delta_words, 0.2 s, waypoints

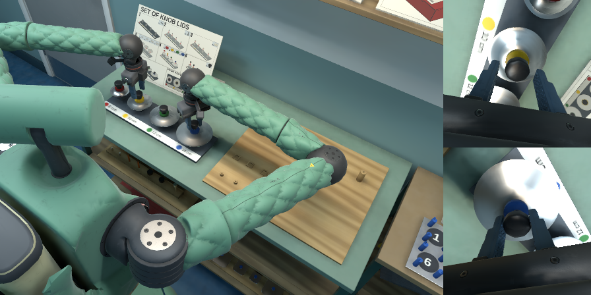R -61 1022 950, 0 100 0, -86 0 -51, 33. L -290 1010 1110, 0 100 0, 40 0 92, 49. Base. Camera 1124, 3 77 64, 100 -4 0

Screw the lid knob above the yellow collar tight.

R down 6 close 2 L down 14 tipaway 0 close 49 B500500500
